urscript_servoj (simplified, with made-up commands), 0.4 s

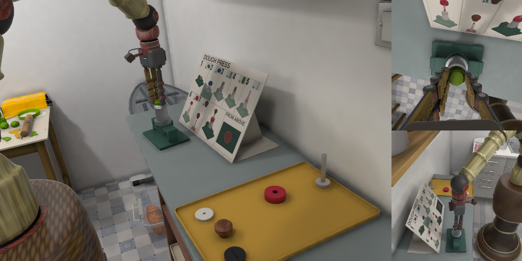R joints -49 32 22 71 0 54 31, 484 524 158, 0 0 -100, 30 -95 0, 31. Torso joints 249. Camera 260 -627 574, 26 86 -43, 94 -34 -11
servoj([-0.8571, 0.5610, 0.3870, 1.2419, -0.0015, 0.9462, 0.5486])
rq_move(195)
set_torso([0.249])

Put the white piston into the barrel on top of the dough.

rq_move(173)
